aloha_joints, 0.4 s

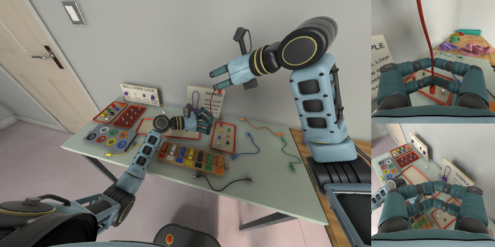R joints 68 17 -33 104 60 -90 101, 534 7 325, 50 62 -60, 77 -64 -1, 0, tips 19 -3 110, 19 6 111, -19 5 110, -19 -5 111. L joints 16 6 -13 103 78 -58 34, 533 -14 149, 39 -92 -4, -92 -39 0, 0, tips 19 6 110, 19 -9 110, -19 -5 108, -19 5 108. Torso joints 591. Base. Camera 131 19 515, 69 16 -71, 22 -97 0
[0.280, 0.108, -0.223, 1.798, 1.363, -1.009, 0.601, 0.00, 0.019, 0.006, 0.110, 0.019, -0.009, 0.110, -0.019, -0.005, 0.108, -0.019, 0.005, 0.108, 1.193, 0.295, -0.576, 1.822, 1.051, -1.577, 1.771, 0.00, 0.019, -0.003, 0.110, 0.019, 0.006, 0.111, -0.019, 0.005, 0.110, -0.019, -0.005, 0.111, 0.591, 0.000, 0.000, 0.000]

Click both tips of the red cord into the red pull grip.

[0.256, 0.199, -0.182, 1.896, 1.337, -1.071, 0.709, 0.00, 0.019, -0.001, 0.104, 0.019, 0.003, 0.102, -0.019, 0.003, 0.102, -0.019, -0.003, 0.102, 0.823, 0.449, -0.468, 2.047, 1.109, -1.343, 1.583, 0.00, 0.019, 0.012, 0.096, 0.019, -0.016, 0.088, -0.019, -0.014, 0.090, -0.019, 0.015, 0.089, 0.591, 0.000, 0.000, 0.000]
